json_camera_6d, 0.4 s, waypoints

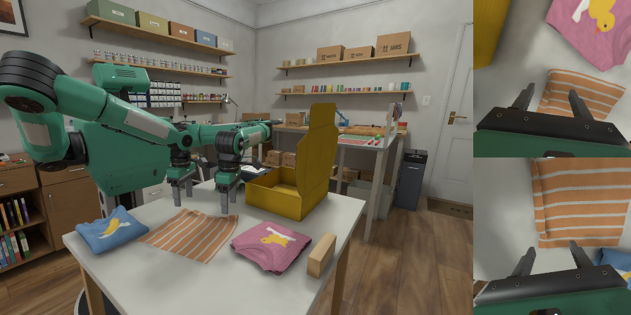R -186 143 781, 1 97 25, -30 24 -92, 68. L -25 155 734, 0 96 26, -31 25 -92, 68. Base. Camera 401, 0 -97 -25
{"right": {"position": [-0.186, 0.143, 0.781], "rotation": [0.953, 0.070, -0.295, -0.303, 0.243, -0.921], "gripper": 0.068}, "left": {"position": [-0.025, 0.155, 0.734], "rotation": [0.951, 0.085, -0.298, -0.309, 0.250, -0.918], "gripper": 0.068}, "base": [0.000, 0.000, 0.000]}

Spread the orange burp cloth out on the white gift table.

{"right": {"position": [-0.208, 0.154, 0.741], "rotation": [0.942, 0.074, -0.327, -0.335, 0.238, -0.912], "gripper": 0.051}, "left": {"position": [-0.043, 0.170, 0.686], "rotation": [0.940, 0.092, -0.329, -0.341, 0.245, -0.907], "gripper": 0.051}, "base": [0.000, 0.000, 0.000]}
